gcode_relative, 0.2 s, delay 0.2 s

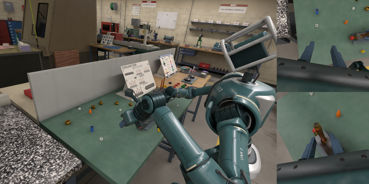R 449 121 79, 37 62 -69, 87 -50 1, 38. L 400 409 207, 58 -21 -79, -34 -94 0, 45. Base. Camera 116 829 586, 46 -78 -42, -83 -54 10

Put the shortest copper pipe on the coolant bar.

T1 G91 G1 X10.0 Y-41.5 Z6.6 A-0.4 B0.3 C-5.9 S38.3
